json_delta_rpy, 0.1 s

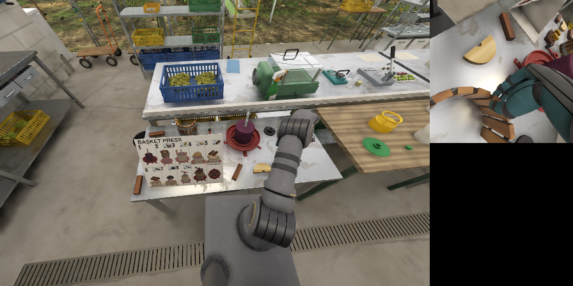R 456 -259 118, 1 -30 -95, -3 95 -30, 5, tips 13 29 104, 17 47 105, 3 48 104. Base. Camera 13 155 808, 58 -2 -82, -4 -100 0

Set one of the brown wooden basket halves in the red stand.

{"arm": {"position": {"x": 0.9, "y": 0.9, "z": 19.3}, "rotation": {"roll": -0.4, "pitch": 0.1, "yaw": -0.5}, "grip": 0.00}}
